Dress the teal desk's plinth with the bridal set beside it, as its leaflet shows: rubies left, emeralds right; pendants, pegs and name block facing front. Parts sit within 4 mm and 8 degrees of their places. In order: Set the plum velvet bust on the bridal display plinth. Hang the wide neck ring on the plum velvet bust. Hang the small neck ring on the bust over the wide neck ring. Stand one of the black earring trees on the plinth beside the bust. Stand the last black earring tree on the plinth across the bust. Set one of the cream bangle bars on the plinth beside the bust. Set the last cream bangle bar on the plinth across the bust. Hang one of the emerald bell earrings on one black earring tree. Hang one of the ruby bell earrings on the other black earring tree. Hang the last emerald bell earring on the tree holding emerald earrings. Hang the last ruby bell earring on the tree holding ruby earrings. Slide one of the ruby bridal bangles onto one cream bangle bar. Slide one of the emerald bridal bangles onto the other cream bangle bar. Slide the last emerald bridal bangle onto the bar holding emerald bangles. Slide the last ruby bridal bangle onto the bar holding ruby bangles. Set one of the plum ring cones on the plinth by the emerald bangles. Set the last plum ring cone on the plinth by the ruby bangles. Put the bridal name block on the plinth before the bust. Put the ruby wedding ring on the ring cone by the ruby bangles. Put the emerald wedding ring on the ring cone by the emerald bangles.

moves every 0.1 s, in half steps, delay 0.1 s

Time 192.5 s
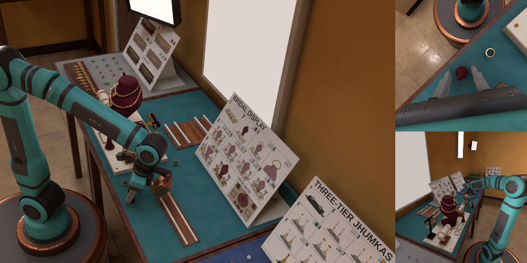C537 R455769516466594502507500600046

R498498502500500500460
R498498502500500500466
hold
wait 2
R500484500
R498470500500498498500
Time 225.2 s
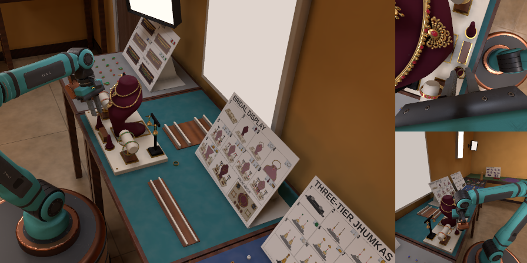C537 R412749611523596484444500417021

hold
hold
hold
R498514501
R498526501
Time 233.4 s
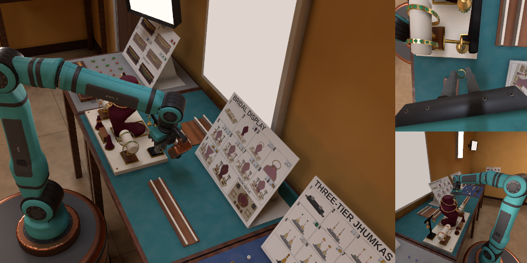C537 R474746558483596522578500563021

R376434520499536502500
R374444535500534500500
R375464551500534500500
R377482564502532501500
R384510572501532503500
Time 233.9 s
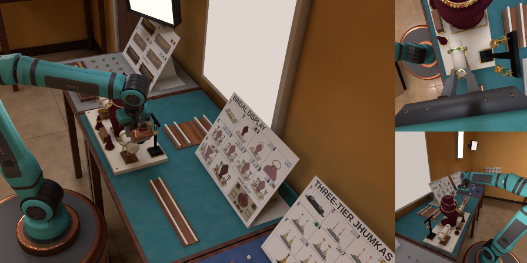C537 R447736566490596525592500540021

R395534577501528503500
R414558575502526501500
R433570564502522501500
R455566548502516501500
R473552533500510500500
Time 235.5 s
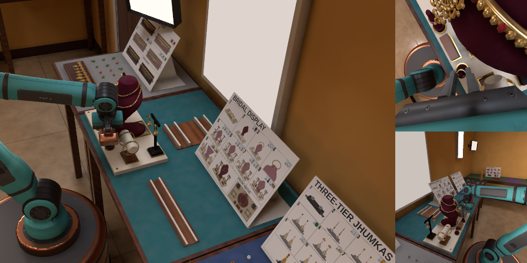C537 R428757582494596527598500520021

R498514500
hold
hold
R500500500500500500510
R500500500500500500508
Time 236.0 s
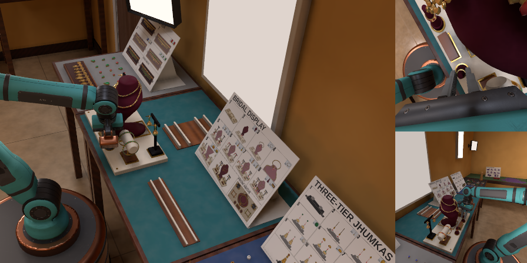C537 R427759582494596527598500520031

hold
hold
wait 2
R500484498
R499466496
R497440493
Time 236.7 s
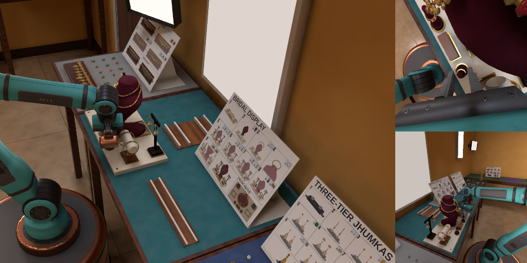C537 R428757582494596527598500520029

R491420494
R478400498498506500500
R467386504494510499500
R461376511490516498500
R467372517486520498540
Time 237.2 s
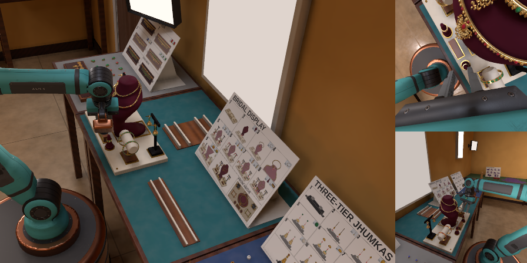C537 R423736582497597524599500514029

R480372525484524500540
R492372535482528500540
R505378548482532501540
R510384558480534501540
R505394560480532502500
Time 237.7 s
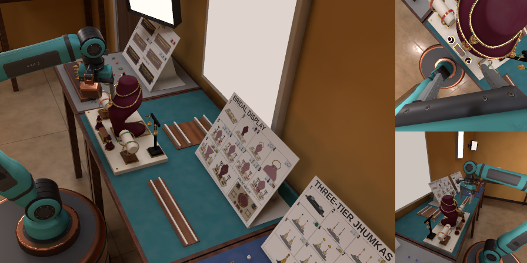C537 R421708590502599510600499492110

R498402552482530503500
R491422537486522504500
R492442522492514503500
R494470511497506503500
R497486505
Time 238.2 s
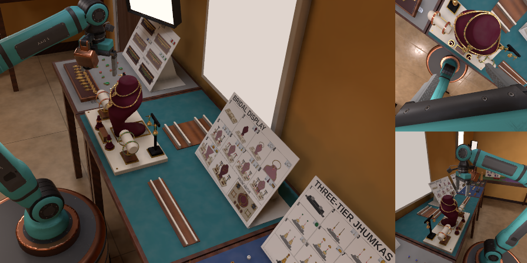C537 R420692598501600500597499477110

hold
hold
hold
hold
hold
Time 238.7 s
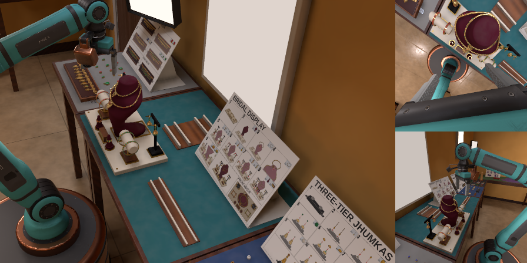C537 R420692598500600500597500477110

hold
hold
hold
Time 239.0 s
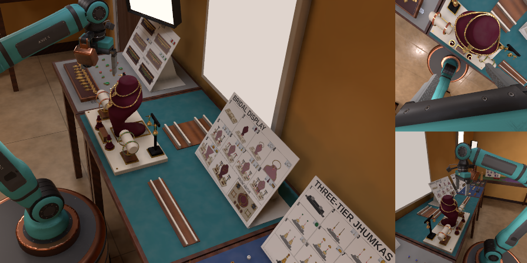C537 R420692598500600500597500477110

hold
hold
hold
hold
hold
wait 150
done
